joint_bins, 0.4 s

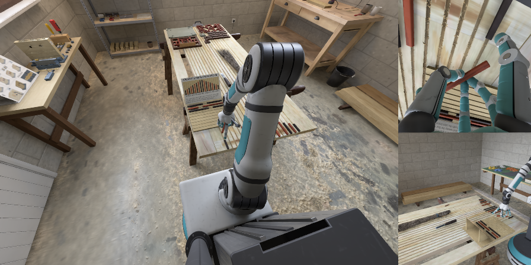R joints 17 26 121 -2 30 -71, 498 -141 806, 5 -4 -100, 56 83 0, 11, tips 0 -14 146, 89 -29 145, 8 11 145, -8 11 145, -97 -31 142. Torso joints 604. Base. Head -15 56. Camera 11 168 1538, 54 -14 -83, -26 -97 0

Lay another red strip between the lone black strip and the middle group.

154 118 150 136 112 37 0 128 128 128 128 128 128 128 128 128 128 128 128 128 128 128 128 128 128 128 128 128
